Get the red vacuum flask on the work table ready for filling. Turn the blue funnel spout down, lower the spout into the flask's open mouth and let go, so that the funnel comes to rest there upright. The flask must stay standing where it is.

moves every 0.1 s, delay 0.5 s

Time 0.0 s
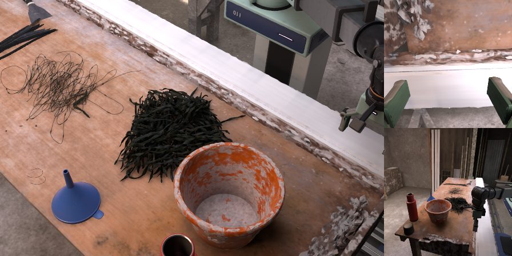C547 R595695420500600500426500567096e591644444

hold
R497499500500501499500
R492496500500503497500
R481492501501506494500
R469488501501509491500
R454486502501512487500
R442485503501514485500
R433487505501515484500
R430490505501515484500
R428493505501515485500
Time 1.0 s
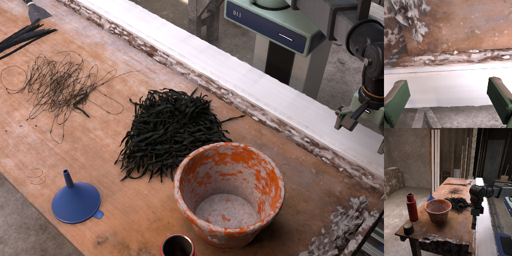C547 R591693420505600500429503571096e587642444

R427495505501515485500
R427497505500514486500
R427498506500514486500
R427500506500514487500
R427501506500514487493
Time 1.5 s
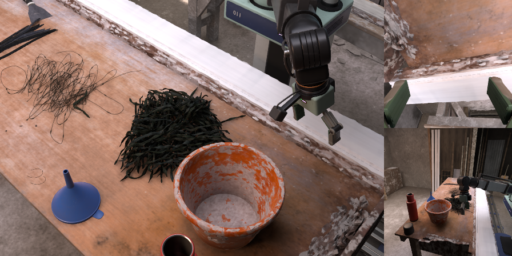C547 R563687422528596498449516584096e554639447

R427503505500514487500
R427503505499514487488
R427505505499514487500
R427505505499514487495
R427506504499514487500
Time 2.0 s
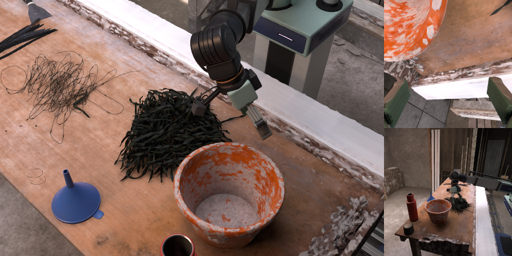C547 R530686424547588490474525593096e515642452

R427508503499514487495
R427508503498514487500
R427509503498515486497
R427509502498516486500
R427510501498517485500
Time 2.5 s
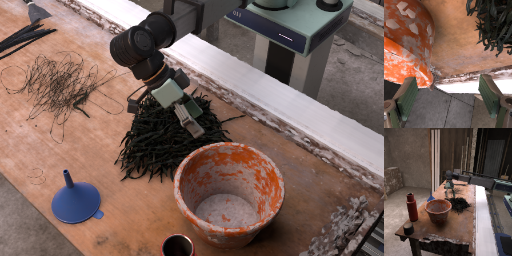C547 R497688427561576477501529596079e479648460

R427512500497517484500
R427513499497518483500
R428515496496520481500
R429515494495522479500
R435516490494524477500
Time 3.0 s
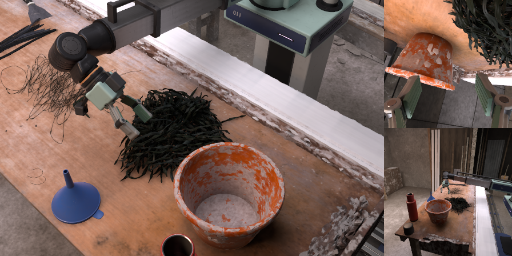C547 R463692428569560460529528591071e445659468

R444517486493525476500
R461516484492524478500
R477513483493521480500
R491509485494516485500
R498506488496512489500
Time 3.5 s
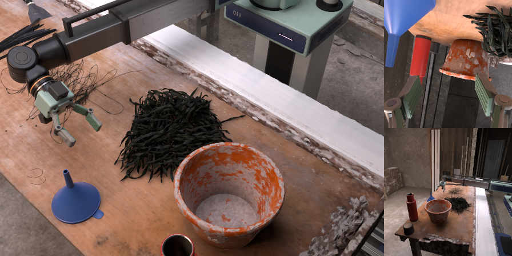C547 R431698427567537436562519576071e415675478

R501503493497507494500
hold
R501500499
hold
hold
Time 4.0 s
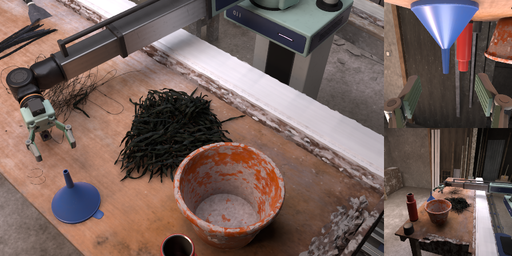C547 R417704420550510414586502551071e408695483

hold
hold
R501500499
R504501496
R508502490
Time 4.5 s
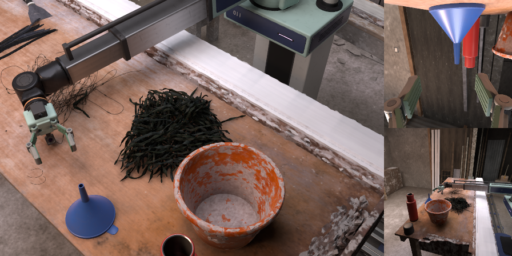C547 R417704419547507412588500547071e410698483

R515503481
R521504473
R526504467
R527505465500500500487
R526505466
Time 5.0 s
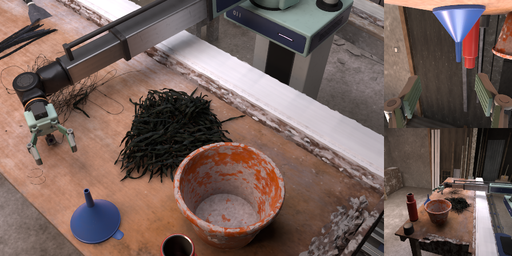C547 R418705418547507412588500547071e411698483

R524505467500501500473
R522504469
R520504471500500500471
R515503477
R511503483
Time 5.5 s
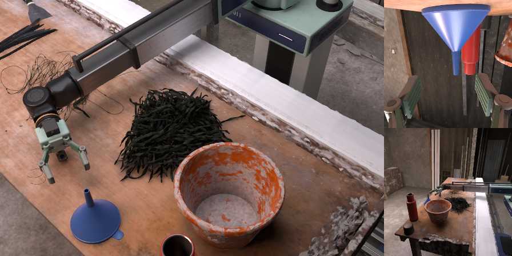C547 R428706405547507412588500547071e419700472

R506502491
R502501496
hold
R500500500500500500467
hold
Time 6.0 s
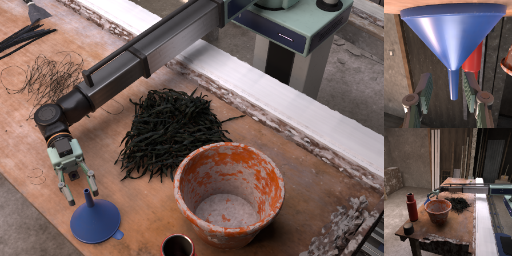C547 R437708392547507412588500547042e427701460

hold
hold
R500500500
hold
hold
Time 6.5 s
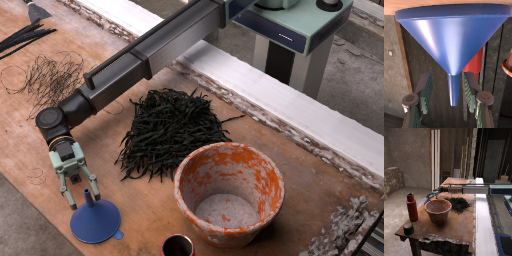C547 R438709390547507412588500547041e429702458

hold
R500500500501500501520
hold
hold
hold
hold
